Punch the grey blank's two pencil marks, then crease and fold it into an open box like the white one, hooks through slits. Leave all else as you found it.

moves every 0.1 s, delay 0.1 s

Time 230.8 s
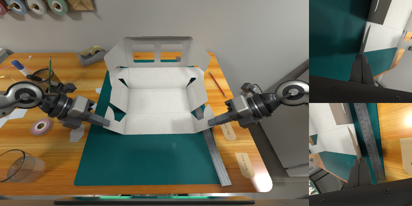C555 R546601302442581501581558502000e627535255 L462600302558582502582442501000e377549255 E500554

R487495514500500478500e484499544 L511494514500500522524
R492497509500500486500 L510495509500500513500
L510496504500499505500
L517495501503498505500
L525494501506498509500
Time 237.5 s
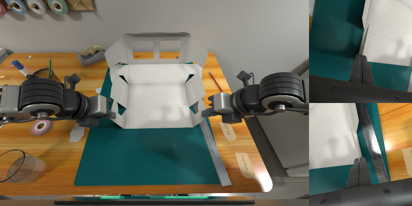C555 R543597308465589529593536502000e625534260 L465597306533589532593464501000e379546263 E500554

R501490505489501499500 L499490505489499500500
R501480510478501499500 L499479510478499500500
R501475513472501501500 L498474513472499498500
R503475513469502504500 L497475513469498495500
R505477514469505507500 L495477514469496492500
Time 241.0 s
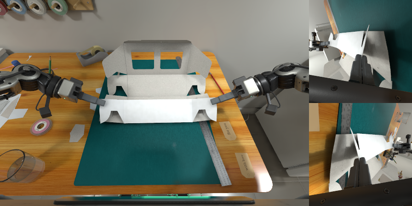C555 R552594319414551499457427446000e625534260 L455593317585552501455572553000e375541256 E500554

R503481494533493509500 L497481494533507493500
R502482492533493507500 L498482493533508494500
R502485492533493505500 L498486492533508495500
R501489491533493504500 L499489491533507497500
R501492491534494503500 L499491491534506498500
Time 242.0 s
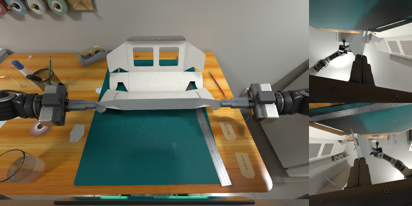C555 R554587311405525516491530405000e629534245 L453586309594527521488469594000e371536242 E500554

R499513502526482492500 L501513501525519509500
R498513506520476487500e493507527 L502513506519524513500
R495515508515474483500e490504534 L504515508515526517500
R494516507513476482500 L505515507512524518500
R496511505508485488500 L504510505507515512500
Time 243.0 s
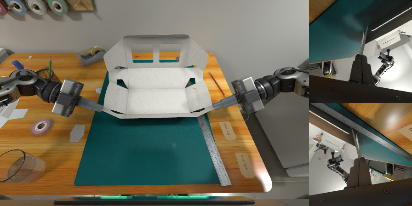C555 R552596314413548486543558431007e624538261 L455595312586550491541442570014e376546255 E500554

hold
R500500500
R500500500501501498500 L500500499501499501500
R501499500505507491500 L499499499505493509500
R502498499510514483500 L498499499509487518500
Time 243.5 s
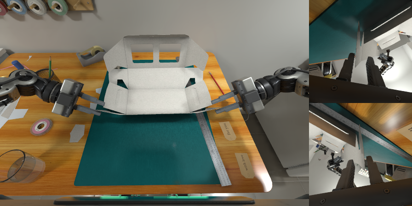C555 R553596313416553491544558431026e625536258 L455595311584555496541442570026e375544253 E500554

R503497499513517480500 L498497498511484521500
R503498500513516481500 L499497498512484520500
R502498500511515482500 L499497499511485518500
R502498499510514483500 L499497499510486516500
R501497500509512487474 L498497500508489513474
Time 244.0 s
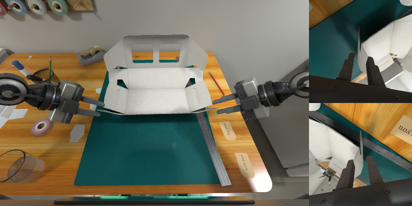C555 R554594313442577527544558431026e629530245 L454594311556578530542443570026e372535247 E500554

R501498501 L499499501505494507500
R501500501501502498500
L498501501
hold
hold
R501499502500497496500 L499500502500503504500
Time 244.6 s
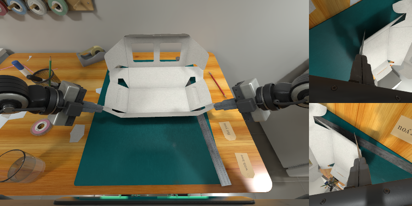C555 R553594313448578534543558431000e629529244 L454593311550579536542442570000e372535247 E500554

R496495507501488488500 L503496507500512511500
R491491510502480482500 L507492512501520518500
R488491511502477480500 L510491512501523520500e517511545
R486492509502477479500 L513493510501523520500e521507548
R483493507501477479500 L516494509500524520500
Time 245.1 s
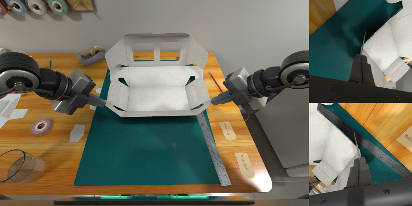C555 R549590317462589523575545451000e625529262 L458589315537590525573455552000e378540265 E500554

R482493507501478480500e476490548 L516494507500524520500
R481495505500478480500 L517496505500523520500
R481496504500478480500 L518498504499523521500
R480498502500478480500 L519500503499523521500
R483499498498481484500 L518501497497519517500
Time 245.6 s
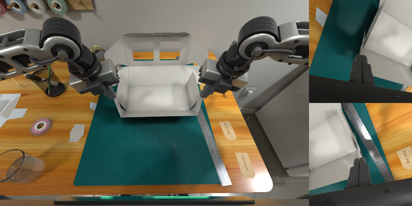C555 R540586320492599514599510490000e608523287 L467585319509598515598489514000e397540289 E500554

R493500488492490492500 L512503486491511509500
R502502478487497498500 L507504477487504502500
R506503475486500500500 L506505473485500500500
R506503475485501500500 L506506473485499499500
R506504475485501500500 L505508473484500499500
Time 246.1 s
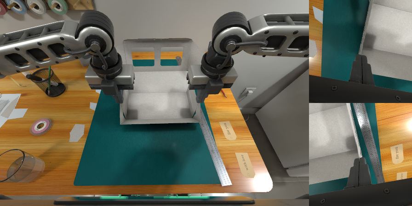C555 R538586312502600497600498503000e605523290 L473585311498600498600502500000e404540295 E500554

R504505478487500500500 L504508477486500499500
R503504487492500500500 L503507485491500500500
R502505494
hold
hold
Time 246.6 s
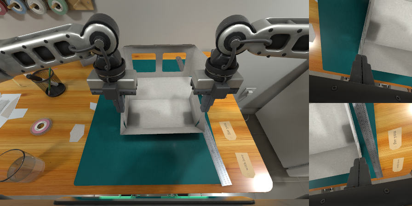C555 R539586305501599484600500503000e606524289 L474585304498599485600502500000e406541296 E500554

R501504499 L500505498499499500500
R501503501499500500500 L500502500
R500503504497500499500 L500502503497500500500
R500503507494500499500 L501502506493500499500
R500503508492500500500 L501503507492499499500e503497502
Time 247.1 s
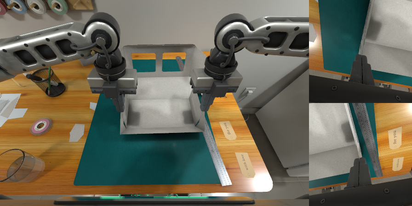C555 R539586306501598479600499503000e604525290 L474585305498598480600502499000e407541296 E500554

R500503508492500500500 L500503507492499499500e503492503
R500504507493500500500 L500503507492499499500e503494503
R500504507493500500500 L500503507493499499500e504497503
R500504507493500500500 L500503507493500500500e505499503
R500504507493500499500 L501503507493500500500
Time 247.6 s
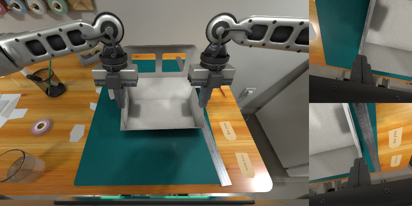C555 R539587310501594465600500503000e600527294 L474587309498594466600502499000e409539298 E500554

L501503504
L500502501499499499500
hold
hold
hold
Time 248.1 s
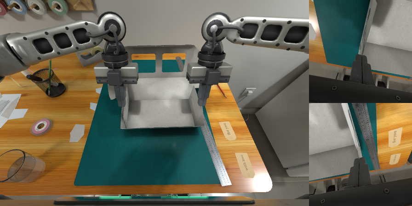C555 R539588311502592461600499503000e598527295 L474587310499593462600501500000e410539298 E500554

hold
L501501500500500500500
hold
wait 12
R500500499 L500499498
R501499496 L500498495e497492500
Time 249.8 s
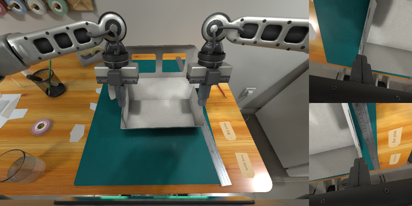C555 R539588311502592461600499503000e599527295 L474587310499592462600501499000e410539298 E500554

R501499489 L501498488e494488499
R502499483 L502498482
R502500484 L502500483
R501502489500500500518 L501501488500500500518
R500501494 L501501494
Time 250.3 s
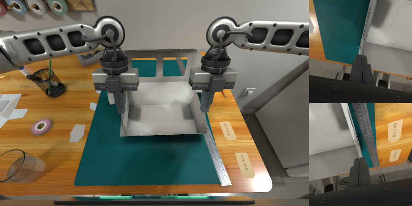C555 R540588304502592461600500503010e602527292 L475587303499593463600501500004e408537298 E500554

R500498499 L501497499
R500487503 L500487502
R499477503501497500500 L500478504
R492479495504483501500e491484506 L500484503
R484486486507467501504e483486512
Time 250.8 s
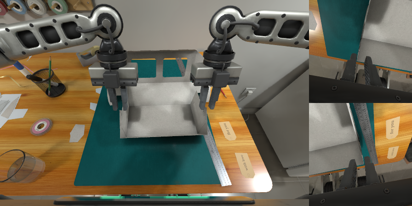C555 R538580304505593464599500514018e601522293 L475580303499593463600501500018e408534298 E500554

R481492481509460501500
R480497481509459502513 L500500500
R479504481507459502500
R479509482506459502500
R480513483506459502500
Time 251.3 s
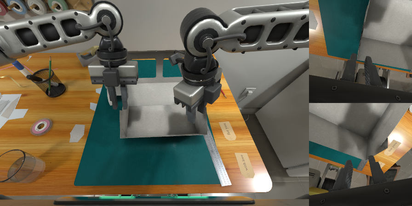C555 R527580293521597490561495579034e588521300 L475580303499593462600501500018e408534298 E500554

R481516484506458502500
R481519485505458501500e473503511
R483519487504462501500
R490512492502477501500
R497504497501492501500
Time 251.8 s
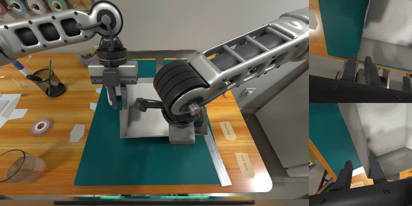C555 R519589286518598512498488599034e575523305 L475580303499593462600501500018e408534298 E500554

hold
hold
R501509502501501500500
R503517504502500500500
R503520504502500500500
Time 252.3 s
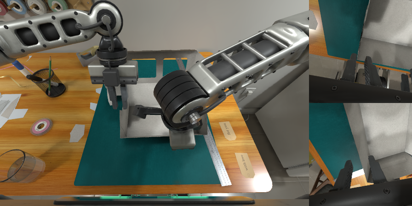C555 R519593287517598514497486599034e575525305 L475580303499593462600501500018e408534298 E500554

R503518504502500500474
R502509507
R500500511501500500483
R499496512
R500499510498500500500
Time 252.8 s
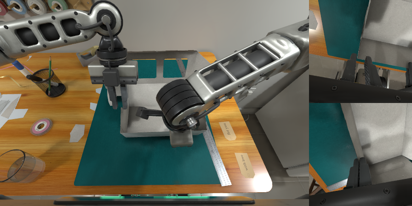C555 R520596291517597517497483599000e577527305 L475580303499593462600501500018e408534298 E500554

R500499512492500500500
R500499511486500499500
R500500509487500499500
R500500506490500500515
hold
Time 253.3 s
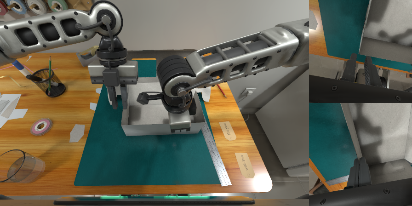C555 R520596297518598498496502600004e580527304 L475580303499593462600501500018e408534298 E500554

hold
R499500500500500500500
R499499500500500500511
R499496500
R499491500
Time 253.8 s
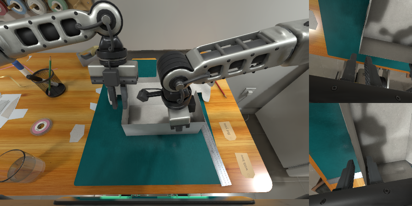C555 R519595297518598497496503600026e580527304 L475580303499593462600501500018e408534298 E500554

R497482500
R496476501
R497483501
hold
hold
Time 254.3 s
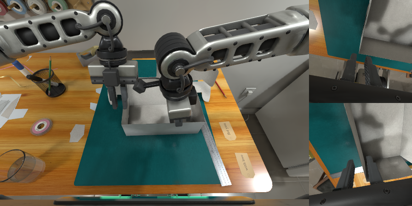C555 R518587297517598497496503600026e580523304 L475580303499593462600501500018e408534298 E500554

R500500500
R503499501499501501500 L497500501500501498500
R521496508496505505500 L484501507499506490500
R539494516493510510500 L469501512498511480500
R547493520491512512500 L463501515499513475500
R548493521490513513504 L463501517501513475507
